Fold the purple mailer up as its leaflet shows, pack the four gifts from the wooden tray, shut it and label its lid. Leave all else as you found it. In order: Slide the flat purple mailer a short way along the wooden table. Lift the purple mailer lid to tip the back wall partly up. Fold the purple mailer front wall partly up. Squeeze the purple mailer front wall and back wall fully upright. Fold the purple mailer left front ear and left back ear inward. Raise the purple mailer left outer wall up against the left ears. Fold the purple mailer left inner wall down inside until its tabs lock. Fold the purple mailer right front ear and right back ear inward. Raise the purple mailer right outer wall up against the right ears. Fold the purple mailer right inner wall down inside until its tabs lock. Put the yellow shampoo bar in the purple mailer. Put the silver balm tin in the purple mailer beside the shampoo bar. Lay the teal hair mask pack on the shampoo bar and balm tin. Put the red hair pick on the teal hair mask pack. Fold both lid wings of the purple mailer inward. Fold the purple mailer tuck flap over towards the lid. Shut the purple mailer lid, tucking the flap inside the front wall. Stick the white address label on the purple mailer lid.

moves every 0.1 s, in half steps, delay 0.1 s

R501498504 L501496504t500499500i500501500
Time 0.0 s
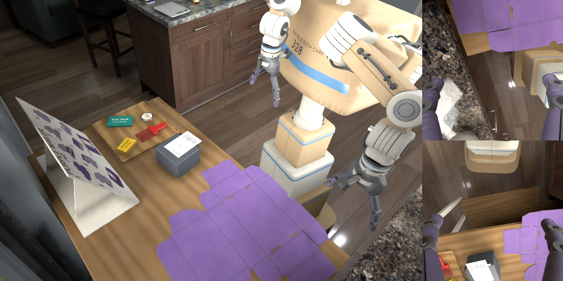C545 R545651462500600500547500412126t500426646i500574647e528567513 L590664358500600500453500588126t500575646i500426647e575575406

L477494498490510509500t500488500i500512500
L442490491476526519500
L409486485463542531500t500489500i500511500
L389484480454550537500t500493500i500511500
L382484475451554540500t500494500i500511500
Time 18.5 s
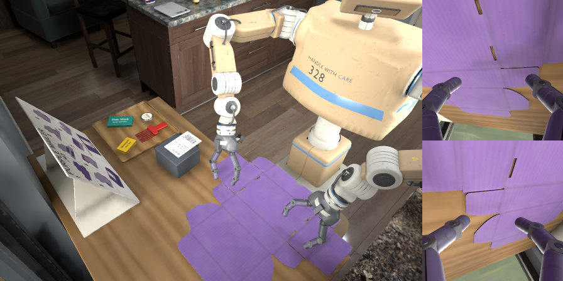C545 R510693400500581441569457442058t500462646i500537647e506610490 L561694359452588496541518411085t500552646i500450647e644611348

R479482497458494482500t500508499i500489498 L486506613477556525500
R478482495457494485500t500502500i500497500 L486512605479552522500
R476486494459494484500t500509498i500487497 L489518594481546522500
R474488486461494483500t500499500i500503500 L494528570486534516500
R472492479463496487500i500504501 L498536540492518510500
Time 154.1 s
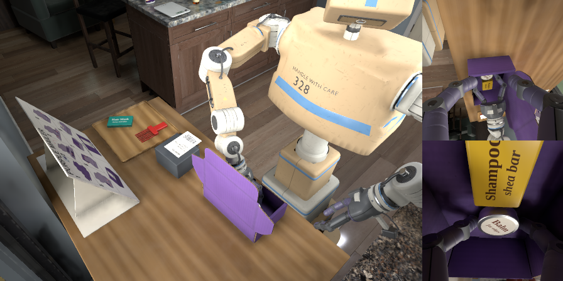C545 R532703378532588466573500569051t500473646i500541647e503621454 L571664347453586519436481426040t500528646i500472647e659599332

Ri500502500
Rt500498500i500502500
Rt500498500
R501488504t500498500
R503470505t500498500i500502500
R504440509
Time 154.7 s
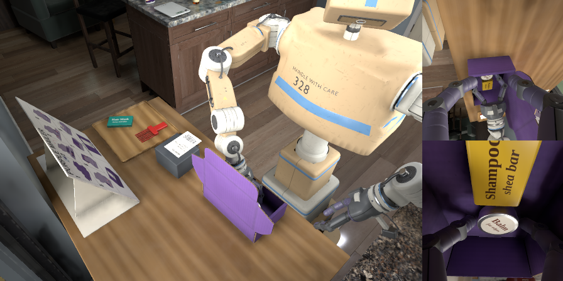C545 R532702378532588466573500569057t500469645i500543646e503620454 L571664347453586519436481426040t500528646i500472647e659599332

R503412518t500498500i500501500
R484404541500502500500t500494500i500498500
R454412576500504500500i500497500e443442575
R426438604500506500500i500494500e434454602
R408464621499506498500
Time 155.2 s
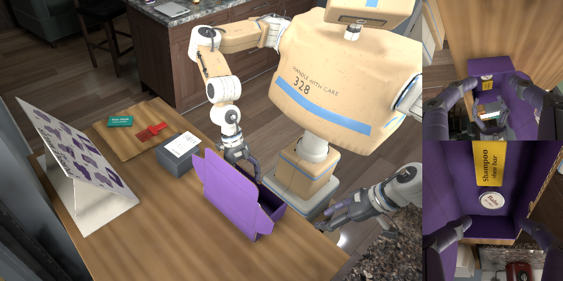C545 R526681389531588465574501567062t500464645i500542646e494608464 L571664347453586519436481426040t500528646i500472647e659599332

R400484623501514498500i500496500
R397492620501526498500
R392494615502542499500
R385496613502562499500e486504634
R381498608502578499500
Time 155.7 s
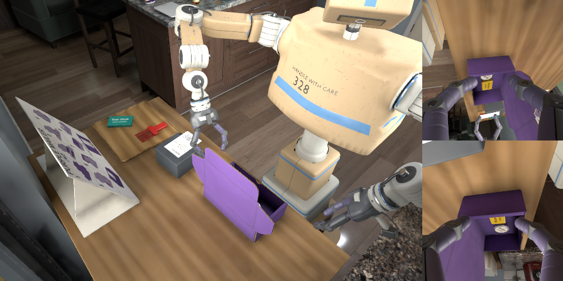C545 R498678419521588458589500546058t500463645i500538646e480605499 L571664347453586519436481426040t500528646i500472647e659599332

R382500601502586499500
R379500600502590499500
R379500600500590500500
R379498598501590502500e517504556
R380498594502590501500e511500534
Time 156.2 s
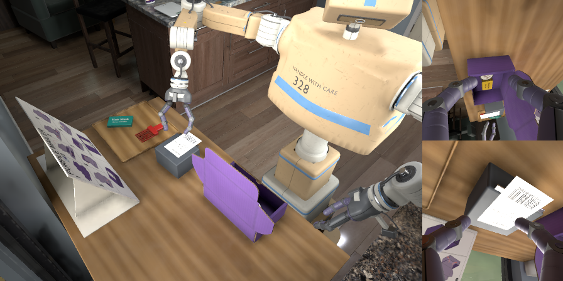C545 R465678445486588455595499469058t500463645i500537646e483609528 L571664347453586519436481426040t500528646i500472647e659599332

R381498591502590501500e507496517
R378500594502592501500
R379502592502590501500
R382506587501586502500
R396512575501576502500
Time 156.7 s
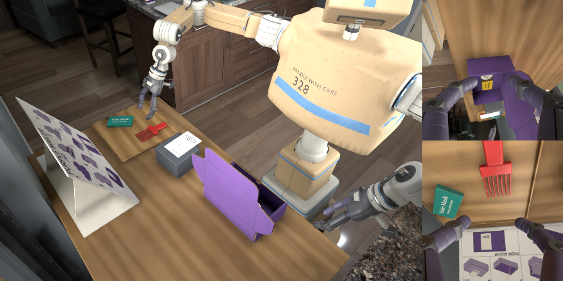C545 R433679470459589479544499410058t500463645i500537646e484609533 L571664347453586519436481426040t500528646i500472647e659599332

R417516561502560501500
R442514540502542501500
R474506517
hold
hold
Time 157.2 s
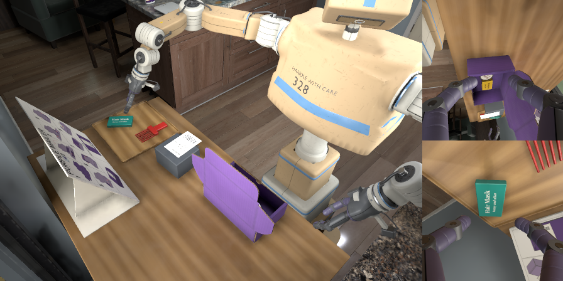C545 R416682482454589496507499400058t500463645i500537646e482610525 L571664347453586519436481426040t500528646i500472647e659599332

R504498499501500502500
hold
hold
R486524502t500492500i500507500
R470550504
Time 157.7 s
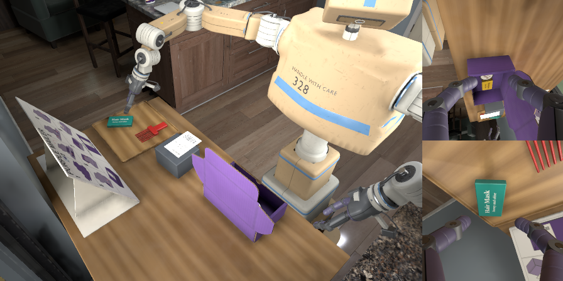C545 R416683481453588497507500400058t500463645i500538646e482610525 L571664347453586519436481426040t500528646i500472647e659599332

R462564504500498500500
R464562503
R469554502
R478542502
R484530500
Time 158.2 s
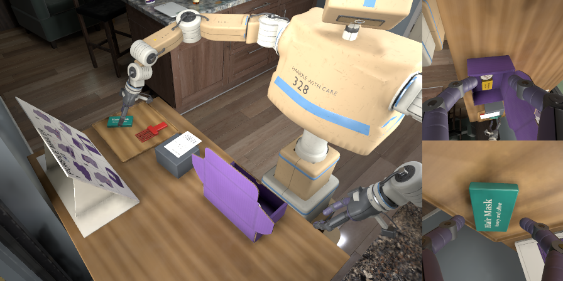C545 R407699482454589496507500400072t500455645i500544646e480617517 L571664347453586519436481426040t500528646i500472647e659599332

R490522501
R496510499501498502500
hold
hold
Rt500506500i500495500
hold
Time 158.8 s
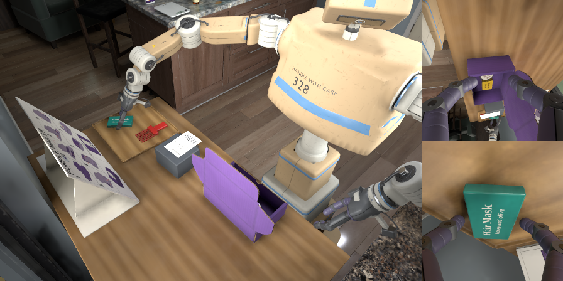C545 R404703482453588496508500400072t500455645i500544646e480621514 L571664347453586519436481426040t500528646i500472647e659599332

Ri500495500
Rt500505500i500495500
Rt500505500i500495500
Ri500495500
Rt500504500i500495500
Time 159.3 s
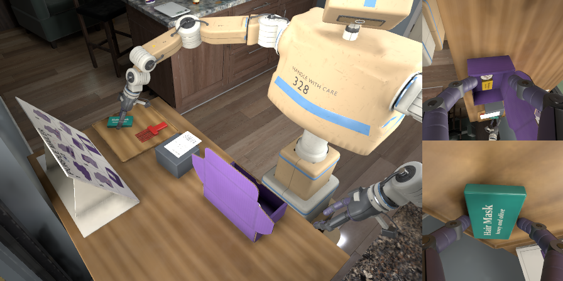C545 R404703482453588496508500400059t500464646i500540646e480621514 L571664347453586519436481426040t500528646i500472647e659599332

Rt500504500i500495500
Rt500504500
Rt500501500i500497500
Rt500504499i500491499
Rt500507499i500486499
R502496501t500508499i500485498
R502482501t500509499i500485498
R506462500t500510498e501476502
R517434493500492500500e500460516
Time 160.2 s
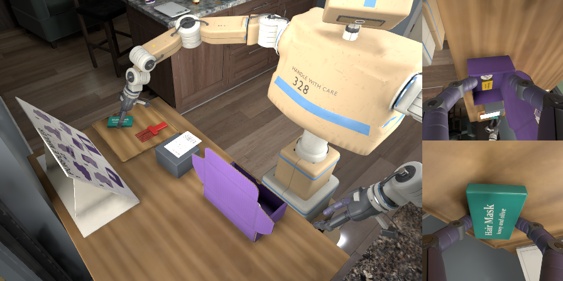C545 R404702482453588496508500400053t500467646i500536646e480620514 L571664347453586519436481426040t500528646i500472647e659599332

R531414484500482500500e503454528
R559406466500466500500e510450547
R589410446500448500500
R614438431499432498500
R626466419499422498500
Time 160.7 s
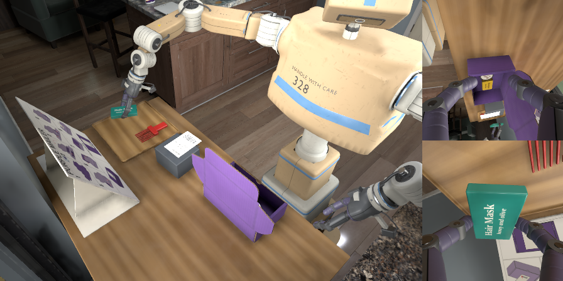C545 R416682475455588486531500405052t500467646i500536646e482609525 L571664347453586519436481426040t500528646i500472647e659599332

R628486415499418498500
R632494412499416498500
R634496411499416498500
R632496414499418498500e492490471
R632496412499416498500
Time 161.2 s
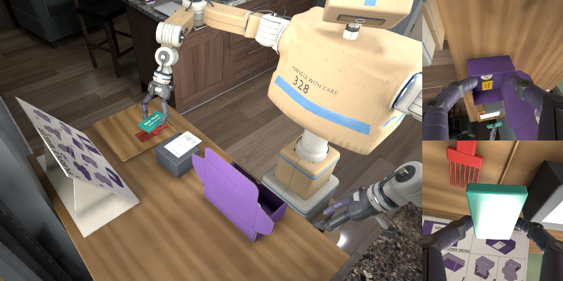C545 R449678452476588460586501449052t500467646i500536646e484608531 L571664347453586519436481426040t500528646i500472647e659599332

R630496412499416498500
R633496407499414498500
R631496408498416499500e488488406
R631496408498420499500e494484392
R630498404499424498500
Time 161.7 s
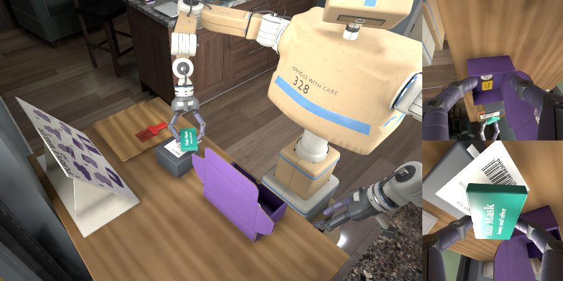C545 R483678429509589455598500520052t500467646i500536646e480605515 L571664347453586519436481426040t500528646i500472647e659599332

R626502397499436498500
R615504393498454499500
R606508392498470499500
R592510395500484500500
R576510410498492501500
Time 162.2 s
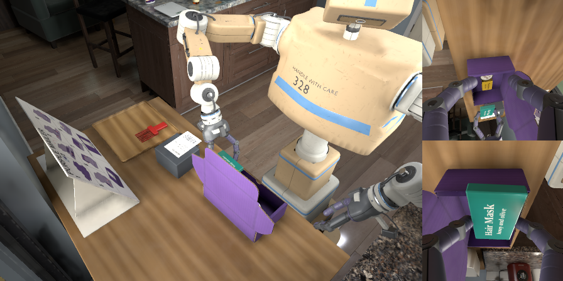C545 R515680402531588465576499566052t500467646i500536646e485604480 L571664347453586519436481426040t500528646i500472647e659599332

R558508431
R533502460498500501500
hold
hold
hold
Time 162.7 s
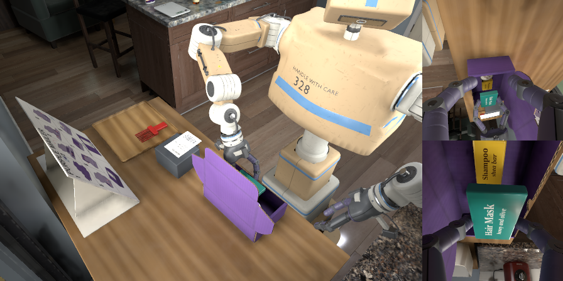C545 R528682386532589467573500569052t500467646i500536646e495606463 L571664347453586519436481426040t500528646i500472647e659599332

R496530501
R493562498e503536487
R493568498e507540486
R494554500498502501500e504532491
R496542501
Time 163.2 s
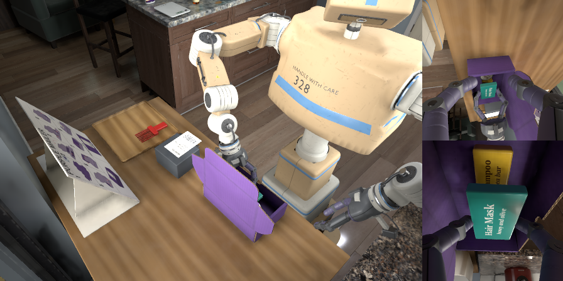C545 R526691385532589466573500569052t500467646i500536646e495612462 L571664347453586519436481426040t500528646i500472647e659599332

R498526501
R501516502500500500500
R501504504
hold
hold
Rt500507499i500490499
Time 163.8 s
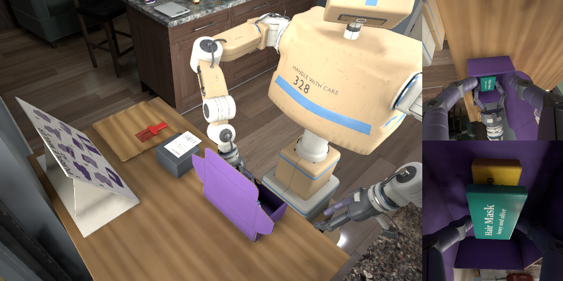C545 R526699385532588466573500568054t500466646i500537647e496616461 L571664347453586519436481426040t500528646i500472647e659599332

Rt500502500i500496500
Rt500499500i500501500
Rt500497500i500503500
Rt500497500i500504500
hold
Rt500497500i500501500
Rt500497500i500499500
R501494504
R501480504
R502460508
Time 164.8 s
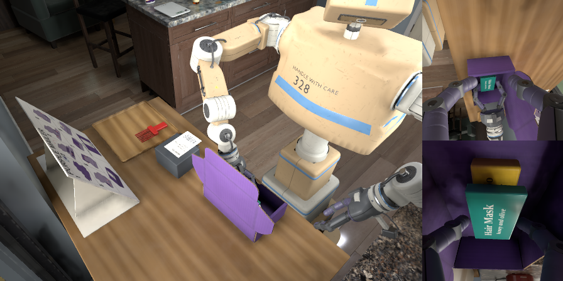C545 R526698385532588466573500568062t500461646i500540647e496616461 L571664347453586519436481426040t500528646i500472647e659599332

R498436517
R490420532500502500500
R463424565500504500500
R438440593499506498500
R418460613501512498500
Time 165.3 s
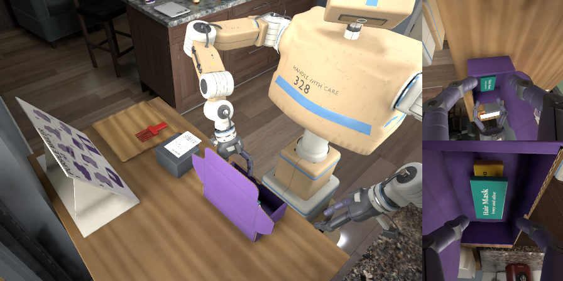C545 R521682394531588465575501566062t500461646i500539647e491607469 L571664347453586519436481426040t500528646i500472647e659599332

R409478619502520499500e458486625
R407490618504534501500e471492626
R404496616506548500500e482500627
R402498615506564500500e495502621
R399500613509574502500
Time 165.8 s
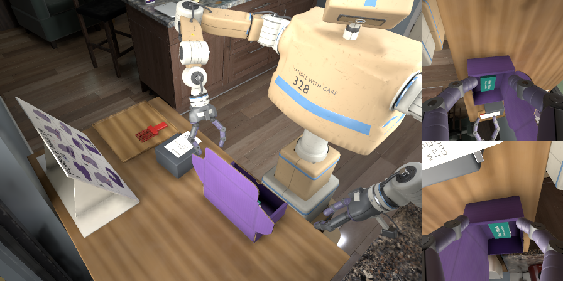C545 R496678424519589459591499541062t500461646i500539647e480604503 L571664347453586519436481426040t500528646i500472647e659599332

R400498609509578502500
R398500609508582500500
R398500609508582500500
R398500607510580497500
R402500600510576497500
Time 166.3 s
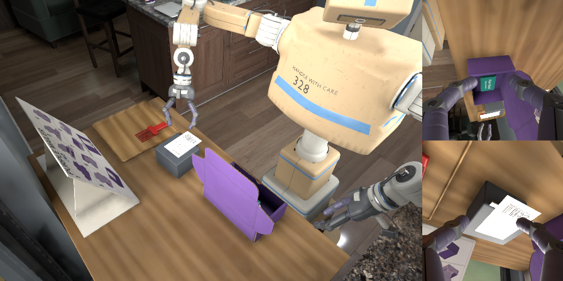C545 R469678452490592462596499470062t500461646i500539647e484606530 L571664347453586519436481426040t500528646i500472647e659599332

R410504592508572498500e510498522
R421508579506564500500
R440510561506548500500
R464508536504528499500
R489502513
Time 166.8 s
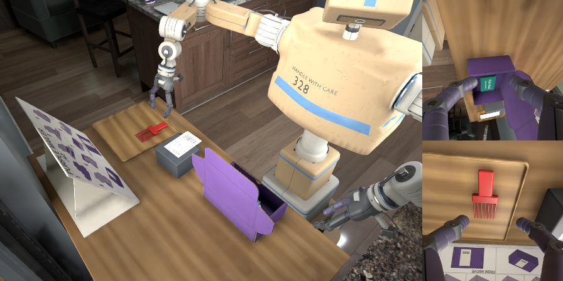C545 R448680473475594477566499425062t500461646i500539647e486607537 L571664347453586519436481426040t500528646i500472647e659599332

R501498502
R502496499501500502500
hold
R502502499t500494500i500505500
R493528498
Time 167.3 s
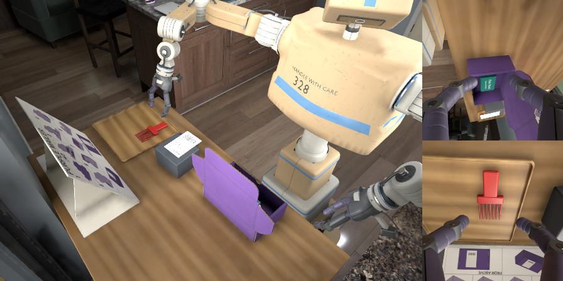C545 R447681473474594477565500424062t500460646i500539647e486607537 L571664347453586519436481426040t500528646i500472647e659599332

R484554494
R479566491
R481568491
R483558492
R488544495
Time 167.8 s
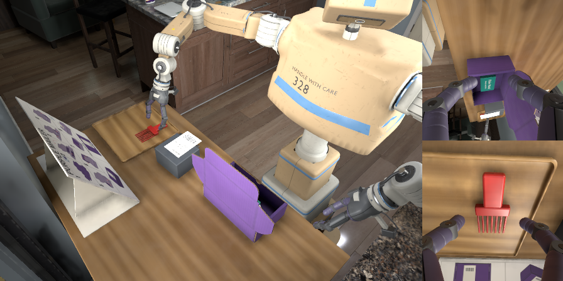C545 R443696471475594478565500424072t500455646i500544647e484612533 L571664347453586519436481426040t500528646i500472647e659599332

R493532496
R495524495
R499512496
hold
hold
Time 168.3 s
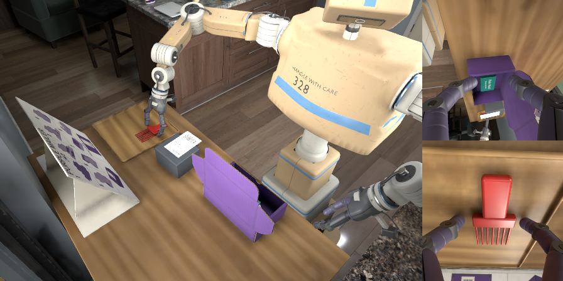C545 R441703470474594477565500424072t500455646i500544646e483615530 L571664347453586519436481426040t500528646i500472647e659599332

Rt500505500i500495500
hold
Rt500505500
Rt500505500i500495500
Rt500505500i500495500
Rt500505500i500495500
Rt500505500i500495500
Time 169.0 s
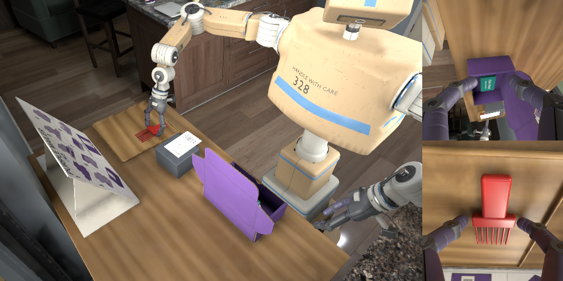C545 R441703470474594477565500424063t500460646i500540646e483616530 L571664347453586519436481426040t500528646i500472647e659599332

Rt500505500i500495500
Rt500505500
Rt500505500i500495501
Rt500501500i500499500
Rt500504499i500493499
Rt500507498i500488498
Rt500509498i500486498
R502496501
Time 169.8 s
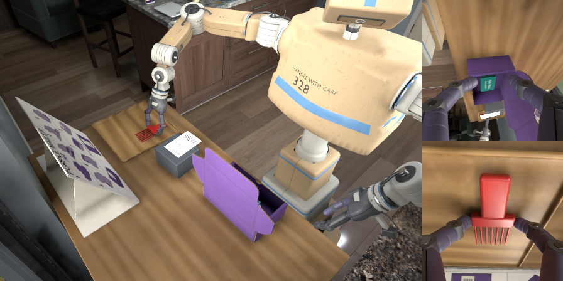C545 R441703470474594477565500424054t500465646i500535646e483616530 L571664347453586519436481426040t500528646i500472647e659599332

R503482503t500509499i500486498
R504464501
R509436496500494500500
R521414486500486500500e502464501
R545404466500470500500e502454493
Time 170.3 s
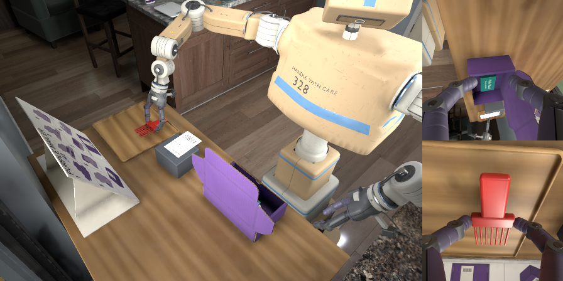C545 R442694469475594477567500426053t500465646i500535646e483613531 L571664347453586519436481426040t500528646i500472647e659599332

R572408442500454500500
R598438423502436499500
R610468407502424499500
R617488401502420499500
R621494396499416498500
